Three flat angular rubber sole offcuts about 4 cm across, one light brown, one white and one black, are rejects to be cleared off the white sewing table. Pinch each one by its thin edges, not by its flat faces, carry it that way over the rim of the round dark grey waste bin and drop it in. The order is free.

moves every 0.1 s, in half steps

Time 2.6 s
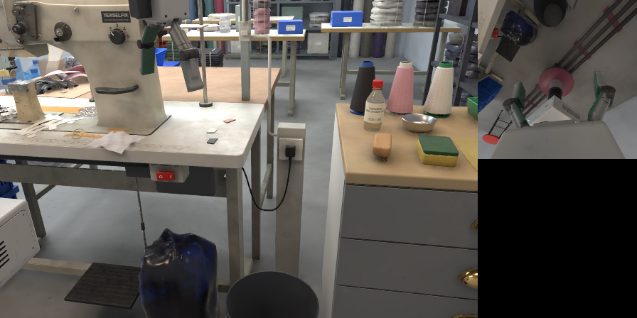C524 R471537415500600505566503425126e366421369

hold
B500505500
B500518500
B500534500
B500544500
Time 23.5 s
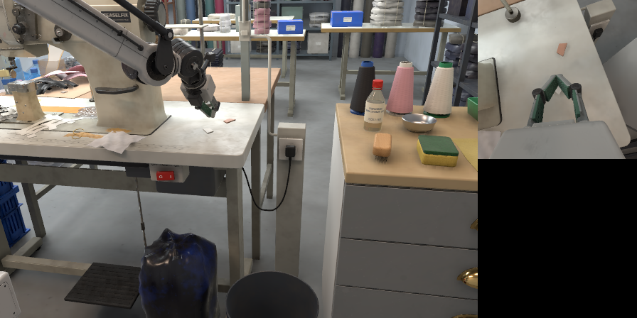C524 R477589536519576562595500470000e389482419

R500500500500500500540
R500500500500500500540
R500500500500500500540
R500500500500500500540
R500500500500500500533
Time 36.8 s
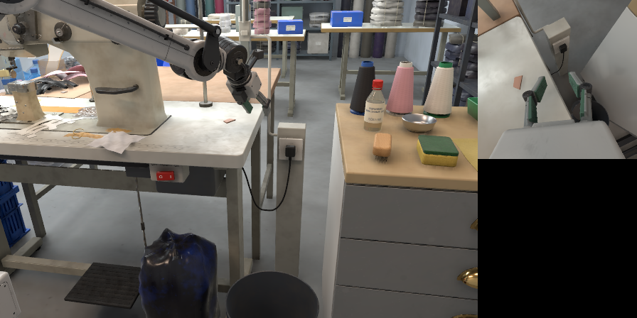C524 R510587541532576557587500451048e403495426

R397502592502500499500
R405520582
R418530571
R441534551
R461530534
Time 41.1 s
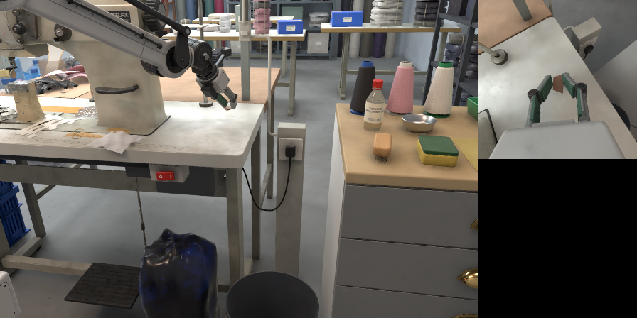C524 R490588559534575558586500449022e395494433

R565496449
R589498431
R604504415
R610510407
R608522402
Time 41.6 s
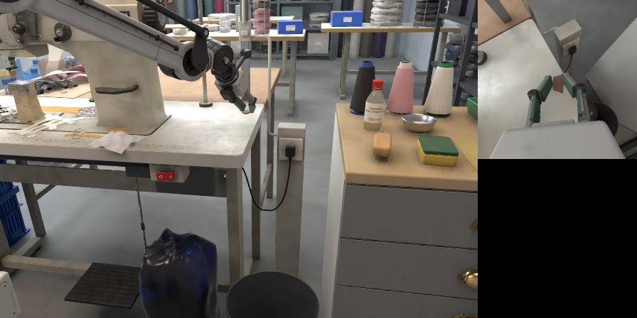C524 R507589545534574558586500449022e402495428

R604534397
R596548394
R586560394
R573576395
R560590398498502501500
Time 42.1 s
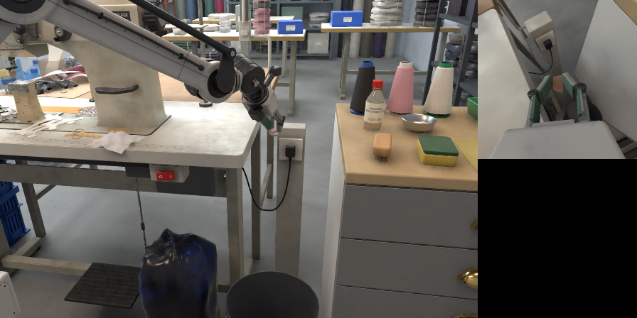C524 R524597526534574558586500450022e412500421

R546602400
R533608403
R521616408
R509622413496500501500
R502626416
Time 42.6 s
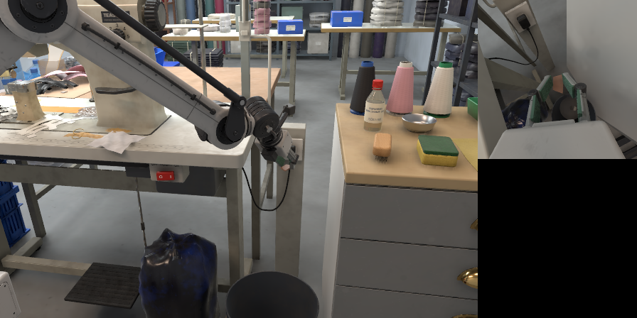C524 R532618507534574558586500449022e422507417

R493628421
R487630424497502503500
R483630425
R480632428497502503500
R478632429
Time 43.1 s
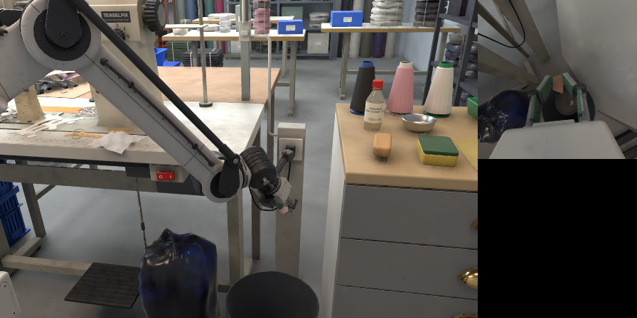C524 R530646490534575556585500448022e430517415

R477632433497502503500
R477634433
R479634436497504503500
R480636440
R484628451496504501500
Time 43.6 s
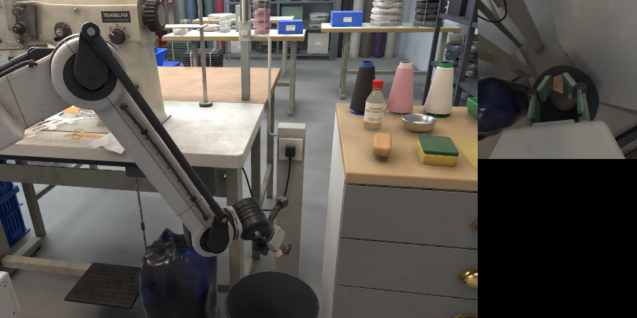C524 R525673477535576555584500446022e439533414

R486616459
R489590475
R491564484498500501525
R495538491
R499518496498500501500
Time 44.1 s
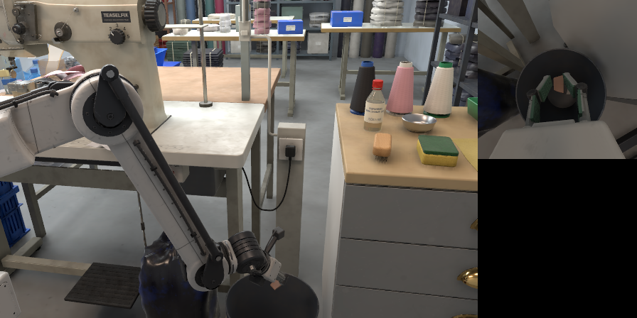C524 R523690471535577554584500445026e444547413

hold
hold
R500500500
hold
hold
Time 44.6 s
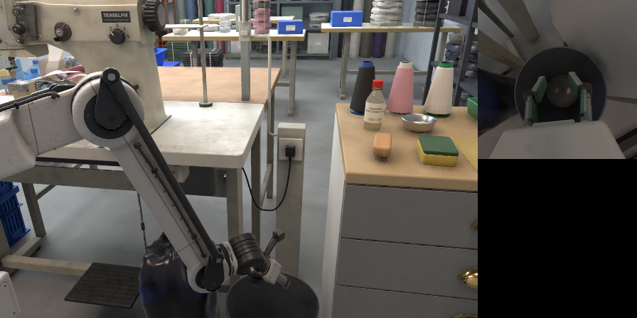C524 R523692471535577553584500445048e444548413

R500486497500500500540
R499468493500500500540
R497436487500500500540
R496408480500500500540
R495384476500500500540
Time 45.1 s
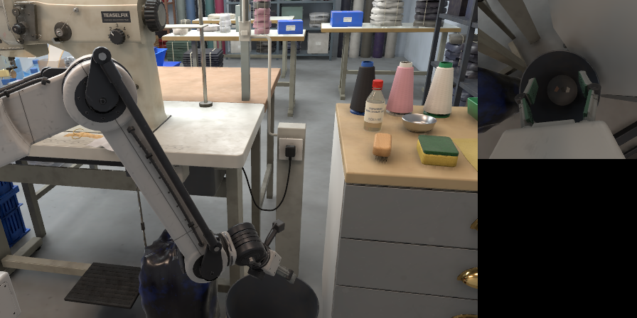C524 R523684469535577553584500445084e442540412

R495372473500500500540
R496378474500500500528
R496394477
R497420484
R498444489
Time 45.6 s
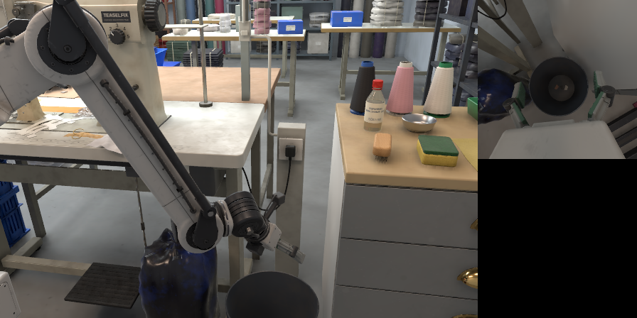C524 R522660464534578553584500445126e435519406

R498468494
hold
hold
hold
hold
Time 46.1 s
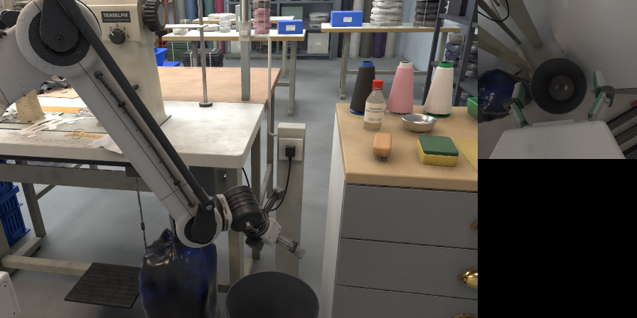C524 R521657464535577553584500445126e434516405

hold
hold
hold
hold
hold
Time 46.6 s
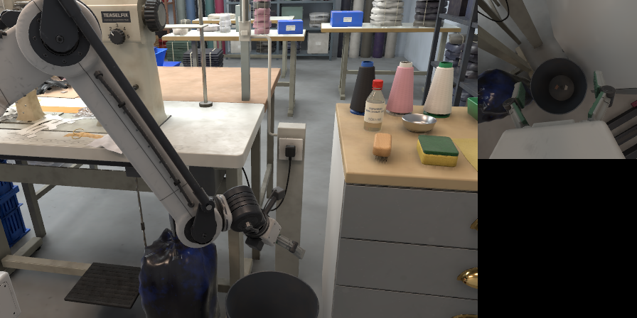C524 R521657464535577553584500445126e434516405

done
